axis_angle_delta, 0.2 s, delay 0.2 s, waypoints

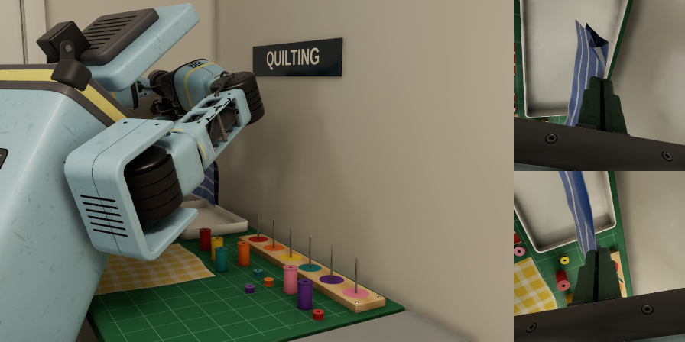R 614 -6 208, 30 -20 -93, 79 -50 36, 2. L 703 128 207, 29 -18 -94, 78 -52 34, 2. Base. Camera -560 -808 418, 86 48 -17, 49 -87 0

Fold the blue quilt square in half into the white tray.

right position: 1.9 -0.2 -1.0; rotation: 0.81 0.43 0.39 0.5; gripper: 0.0
left position: 1.8 -0.2 -1.0; rotation: -0.07 -0.01 1.00 0.4; gripper: 0.0
base: 0.0 0.0 0.0
